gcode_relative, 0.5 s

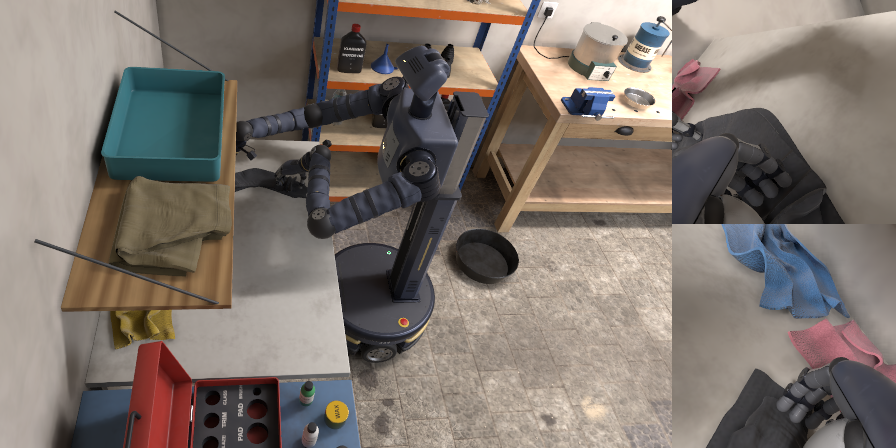R 699 -62 819, 0 0 -100, 87 49 0, 55, tips 15 11 124, 21 82 125, 4 80 126, -13 81 122, -28 82 110. L 432 -78 820, 0 0 -100, -86 51 0, 55, tips 15 -11 124, 21 -82 125, 4 -81 125, -13 -80 122, -28 -83 109. Base. Camera 598 1382 2204, -17 -66 -73, -99 10 13

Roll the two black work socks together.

T1 G91 G1 X6.7 Y4.2 Z-0.3 A0.0 B0.0 C0.0 S55.0
T1 M100 (thumb) -0.1 0.9 -0.1
T1 M100 (index) 0.2 -1.0 0.4
T2 G91 G1 X-6.7 Y3.4 Z-0.2 A0.0 B0.0 C0.0 S54.9
T2 M100 (thumb) 0.0 -1.1 0.3
